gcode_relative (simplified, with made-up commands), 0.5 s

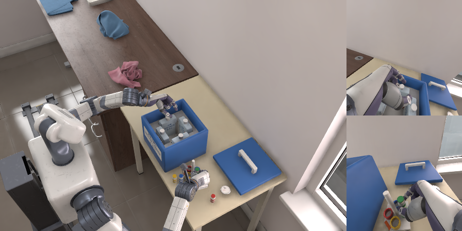R 580 -103 77, 18 68 -71, 97 -26 0, 7, tips 15 33 124, 15 64 125, 7 45 63, -10 42 56, -22 41 51. L 580 131 290, 38 -66 -65, -87 -50 0, 20, tips 15 -22 124, 15 -71 125, 6 -43 74, -10 -41 66, -21 -39 59. Base. Camera 62 -807 1557, 31 56 -77, 87 -49 -1

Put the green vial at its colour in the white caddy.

T1 G91 G1 X-2.1 Y0.3 Z-8.1 A0.2 B-0.5 C0.0 S0.0
T2 G91 G1 X0.0 Y0.0 Z0.0 A0.0 B0.0 C0.0 S19.6
